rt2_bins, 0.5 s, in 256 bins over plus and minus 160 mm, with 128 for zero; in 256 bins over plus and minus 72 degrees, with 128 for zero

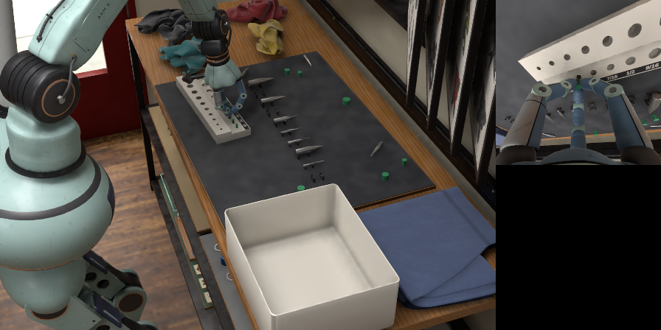R 439 224 62, 13 -6 -99, 74 67 6, 5, tips 0 -11 146, 10 6 147, -7 4 145. Base. Camera -39 -1324 1151, 25 74 -62, 94 -34 -3

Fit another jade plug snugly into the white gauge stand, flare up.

0 128 128 120 130 127 128 255 128 128 128 128 128 128 128 128 128 128 128 128
